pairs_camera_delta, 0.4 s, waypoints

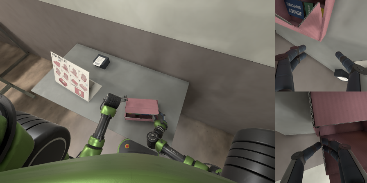R 150 155 882, -5 -61 79, -100 -1 -6, 0, tips 0 -7 145, 12 8 146, -12 9 146. L -131 58 869, 32 -3 95, -93 17 32, 78, tips 0 48 146, 12 -47 146, -12 -47 146. Base. Camera 971, 0 -46 -89

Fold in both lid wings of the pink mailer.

R: position x=+0 y=+0 z=+0 rotation rx=-0.1 ry=+0.0 rz=+0.0 thumb thumb_x=+0 thumb_y=+9 thumb_z=-4 index index_x=+0 index_y=-14 index_z=-7 middle middle_x=+0 middle_y=-10 middle_z=-3 | L: position x=+79 y=-28 z=+49 rotation rx=-9.4 ry=+37.4 rz=+32.6 grip=+1 index index_x=+0 index_y=-1 index_z=+0 middle middle_x=+0 middle_y=+0 middle_z=+0 | base forward=+0 left=+0 turn_left=+0.0
